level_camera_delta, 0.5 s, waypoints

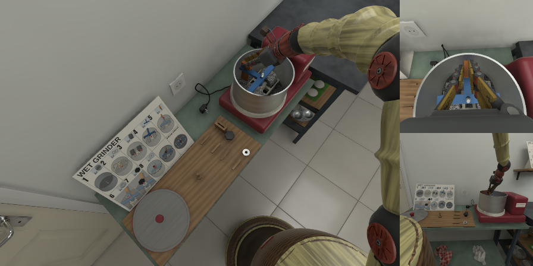R 136 713 623, -46 79 41, 67 1 74, 13. Base. Camera 951, -9 91 40, 100 10 0

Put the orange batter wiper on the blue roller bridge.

R500509500500500500533 B500500500
